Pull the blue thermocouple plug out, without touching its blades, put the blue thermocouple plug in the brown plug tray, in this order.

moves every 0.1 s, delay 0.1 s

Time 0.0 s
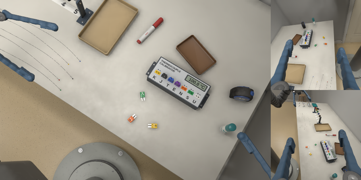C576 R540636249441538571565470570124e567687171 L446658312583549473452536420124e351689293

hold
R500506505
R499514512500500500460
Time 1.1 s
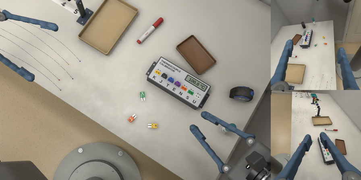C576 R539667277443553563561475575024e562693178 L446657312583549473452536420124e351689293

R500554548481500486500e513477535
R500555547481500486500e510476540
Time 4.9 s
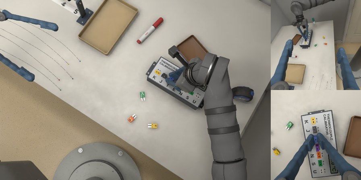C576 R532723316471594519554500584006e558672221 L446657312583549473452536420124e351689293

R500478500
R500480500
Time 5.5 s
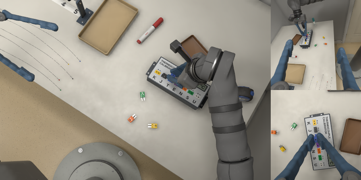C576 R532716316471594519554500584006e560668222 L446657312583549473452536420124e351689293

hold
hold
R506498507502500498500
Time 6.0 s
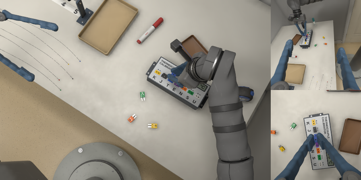C576 R534715318473594520554498584006e560667222 L446657312583549473452536420124e351689293

R530496533510500494500
R537501540513500492500
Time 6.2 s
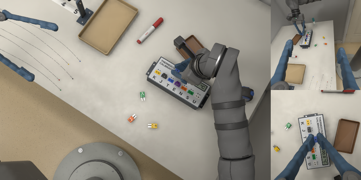C576 R540714324476593526554490584006e559666224 L446657312583549473452536420124e351689293

R540506543514500491500e493494511
R541515544515500490500
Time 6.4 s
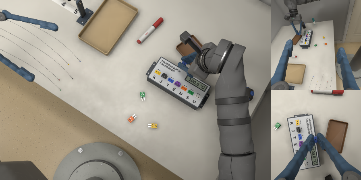C576 R545715330479593531553484583006e558665226 L446657312583549473452536420124e351689293

R540521542515500490500
R533527535513501491500
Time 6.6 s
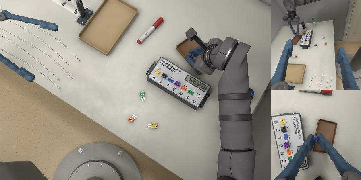C576 R554719339485590540551472581006e556664229 L446658312583549473452536420124e351689293

R525529527511501493500
R516527517508501495500
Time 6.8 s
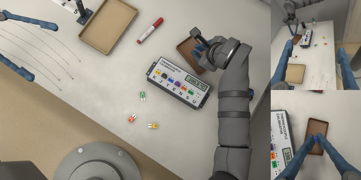C576 R557723342488589545551467580006e553666230 L446657312583549473452536420124e351689293

R509522510
R505514504
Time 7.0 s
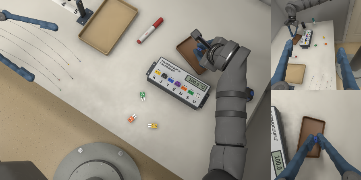C576 R559728344490587548550463578006e552668231 L446657312583549473452536420124e351689293

hold
hold
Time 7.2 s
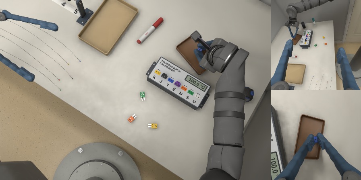C576 R559729344490587548550462578006e551669231 L446657312583549473452536420124e351689293

hold
hold
R500505500
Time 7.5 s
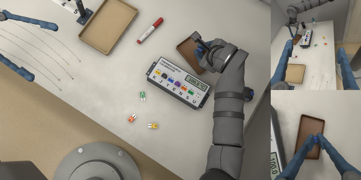C576 R559729344490587548550462578006e551669231 L446657312583549473452536420124e351689293

R500510500
R499512500
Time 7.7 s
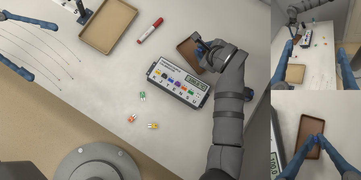C576 R559730344490587548550462578006e550669231 L446657312583549473452536420124e351689293

R499511501
R500507500
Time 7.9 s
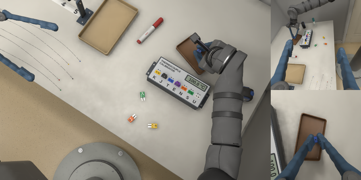C576 R559732344490587548550462578006e550670231 L446657312583549473452536420124e351689293

R500505500500500500526
hold
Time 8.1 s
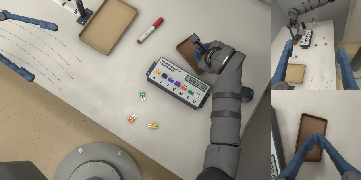C576 R559733344490587548550462578006e549670231 L446657312583549473452536420124e351689293

hold
hold
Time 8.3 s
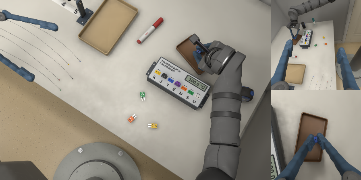C576 R559733345490587548550462578010e549670231 L446657312583549473452536420124e351689293

hold
hold
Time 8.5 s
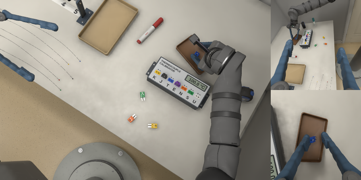C576 R559733344490587548550462578032e549670231 L446657312583549473452536420124e351689293

hold
R499500498
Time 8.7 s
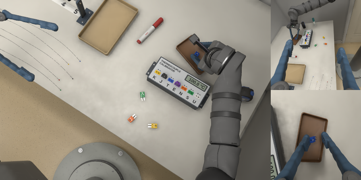C576 R559733344490587548550462578032e549670231 L446657312583549473452536420124e351689293

R497499495
R496496494
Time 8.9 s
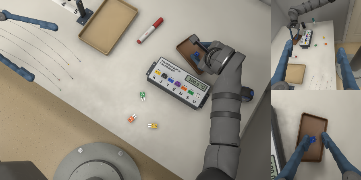C576 R559733344490587548550462578032e550670230 L446657312583549473452536420124e351689293

R497492494
R498482494
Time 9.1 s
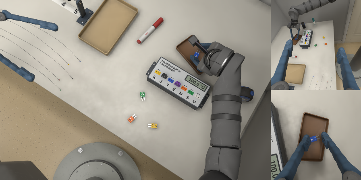C576 R558732343490587548550462578032e551671229 L446657312583549473452536420124e351689293

R501472492
R502460489e518490489
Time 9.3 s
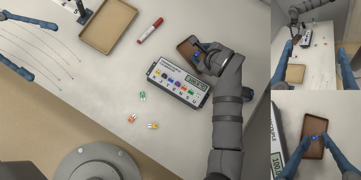C576 R558726341491587548550462578032e554670227 L446657312583549473452536420124e351689293

R503452487e520486488
R502450487e520484489
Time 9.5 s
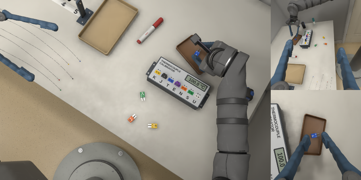C576 R558720340491587548550462578032e557668225 L446657312583549473452536420124e351689293

R502454488e518482491
R502465491e513485494
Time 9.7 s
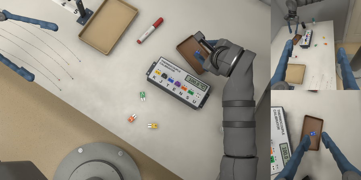C576 R559712337491587549550462578032e560666223 L446657312583549473452536420124e351689293

R501476494
R501487497
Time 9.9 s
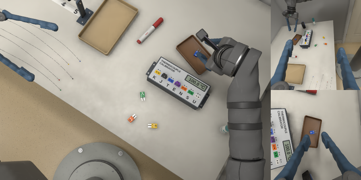C576 R559707336491587548550462578032e562663222 L446657312583549473452536420124e351689293

hold
hold
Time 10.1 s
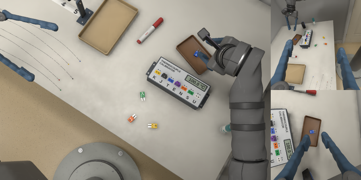C576 R559706336490587548550462578032e563663222 L446657312583549473452536420124e351689293

hold
hold
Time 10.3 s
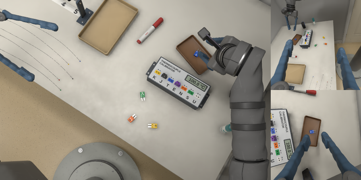C576 R559706336490587548550462578032e563663222 L446657312583549473452536420124e351689293

hold
hold
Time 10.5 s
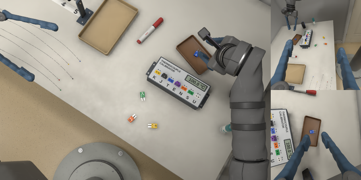C576 R559706336490587548550462578032e563663222 L446657312583549473452536420124e351689293

hold
hold
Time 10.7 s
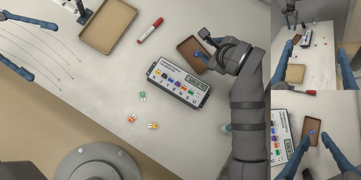C576 R559706336490587548550462578032e563663222 L446657312583549473452536420124e351689293

hold
hold
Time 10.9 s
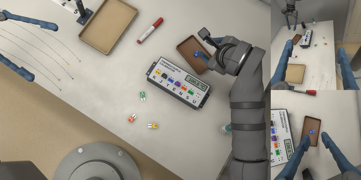C576 R559706336490587548550462578032e563663222 L446657312583549473452536420124e351689293

done
